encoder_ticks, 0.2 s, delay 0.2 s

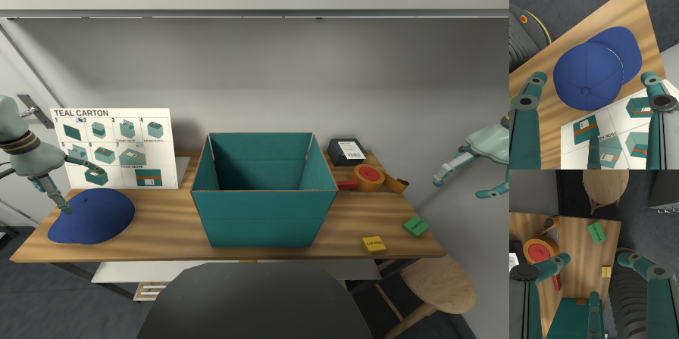R joints 135 75 -125 96 -119 120 2, 408 -502 1028, 0 1 -100, -91 42 0, 79, tips 0 -48 147, 41 24 147, -41 24 146. L joints 123 73 -126 88 -113 104 70, 441 528 957, 0 0 -100, 0 100 0, 142, tips 0 82 147, 71 -41 147, -71 -41 147. Torso joints 329. Base. Head 0 45. Camera 106 0 1367, 71 0 -71, 0 -100 0
3581,2905,629,3145,690,3416,2074,79,0,-48,147,41,24,147,-41,24,146,3442,2876,618,3052,761,3227,2843,142,0,82,147,71,-41,147,-71,-41,147,329,0,0,2048,2048,2556

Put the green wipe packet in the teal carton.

3383,2961,669,3131,709,3216,2187,86,0,-51,147,44,26,147,-44,25,146,3442,2876,618,3052,760,3227,2843,142,0,82,147,71,-41,147,-71,-41,147,329,0,0,2048,2046,2557
